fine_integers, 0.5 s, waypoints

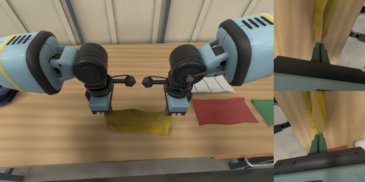R 403 -128 936, 1 -1 -100, 100 -6 1, 2. L 416 85 938, 1 0 -100, -100 6 -1, 2. Base. Head -3 50. Camera 183 -4 1324, 64 -3 -77, -5 -100 0
40332,-12763,93579,22794,21436,14,220,41624,8456,93821,-21550,22786,-177,225,0,0,0,-500,8808

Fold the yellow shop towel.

36915,-15056,95842,22336,21993,-28,62,37128,6216,96067,-22167,22240,-101,0,-2,-1,0,-500,8817
